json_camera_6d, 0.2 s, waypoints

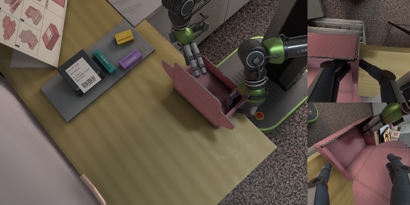R 133 -119 1086, 33 87 36, 16 33 -93, 126, tips 0 -75 146, 12 74 146, -12 74 147. L 281 23 1106, -21 49 85, 63 73 -27, 3, tips 0 6 141, 12 -14 145, -12 -13 149. Base. Camera 1996, -9 -31 -95
{"right": {"position": [0.133, -0.119, 1.086], "rotation": [0.932, -0.362, 0.028, 0.156, 0.331, -0.931], "gripper": 0.126, "thumb": [0.000, -0.075, 0.146], "index": [0.012, 0.074, 0.146], "middle": [-0.012, 0.074, 0.147]}, "left": {"position": [0.281, 0.023, 1.106], "rotation": [0.745, -0.482, 0.462, 0.635, 0.726, -0.266], "gripper": 0.003, "thumb": [0.000, 0.006, 0.141], "index": [0.012, -0.014, 0.145], "middle": [-0.012, -0.013, 0.149]}, "base": [0.000, 0.000, 0.000]}

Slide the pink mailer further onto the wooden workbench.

{"right": {"position": [0.136, -0.109, 1.084], "rotation": [0.933, -0.360, 0.029, 0.157, 0.333, -0.930], "gripper": 0.126, "thumb": [0.000, -0.075, 0.145], "index": [0.012, 0.073, 0.147], "middle": [-0.012, 0.074, 0.147]}, "left": {"position": [0.277, 0.028, 1.106], "rotation": [0.745, -0.484, 0.459, 0.636, 0.723, -0.270], "gripper": 0.000, "thumb": [0.000, -0.019, 0.123], "index": [0.012, 0.004, 0.137], "middle": [-0.012, 0.006, 0.142]}, "base": [0.000, 0.000, 0.000]}
